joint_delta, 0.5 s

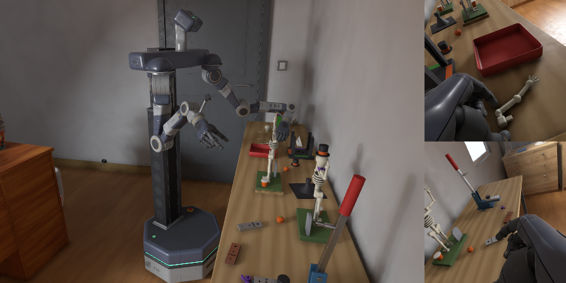R joints 52 -1 -45 132 -16 -68 81, 478 -279 232, 79 27 -55, 33 -94 1, 52, tips 15 1 124, 15 92 125, 6 43 74, -10 41 66, -21 39 60. L joints 53 48 -26 41 54 -109 -89, 422 417 15, -31 -15 -94, -43 90 0, 26, tips 15 -18 124, 15 -75 125, 6 -44 75, -10 -40 66, -21 -39 59. Torso joints 601. Base. Camera 1063 -1212 648, -53 77 -35, 82 57 1

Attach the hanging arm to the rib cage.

R500501500499500500501501t500500500i500500500m500500499r500500500l500500500 L499500500496500503498479t500493500i500509500m500500500r499500500l500500500
